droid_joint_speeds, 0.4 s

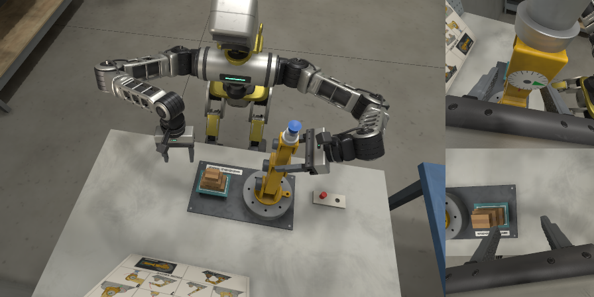R joints 117 36 -90 98 -78 95 53, 460 -135 240, 23 2 -97, 16 -99 2, 70. L joints 105 53 -74 78 -37 86 -51, 463 171 350, -2 -85 -53, -100 3 0, 72. Torso joints 247. Base. Camera 809 73 973, -48 -9 -87, -16 99 -1

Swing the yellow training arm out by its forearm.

[0.00, 0.00, 0.00, 0.00, 0.00, 0.00, 0.00, 0.36, 0.00, 0.00, 0.00, 0.00, 0.00, 0.00, 0.00, 0.90, 0.000, 0.000, 0.000, 0.000]
